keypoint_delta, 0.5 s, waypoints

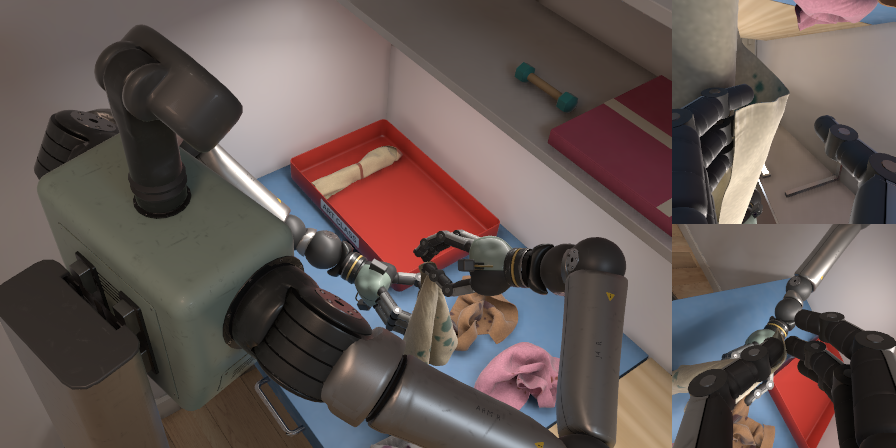R 161 957 819, -76 47 46, 0 -70 71, 0, tips 0 -10 144, 23 18 147, 0 7 147, -23 18 147. L 177 1188 895, 84 18 -51, 52 0 86, 50, tips 0 35 144, 23 -33 147, 0 -33 146, -23 -33 147. Base. Camera 1349, 0 73 69, 100 -1 0

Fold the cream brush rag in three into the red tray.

R500500500t500502500i500500500m500494497r500500500 L495500487484501475516501527t500484500i500517500m500517500r500517500 B500500500
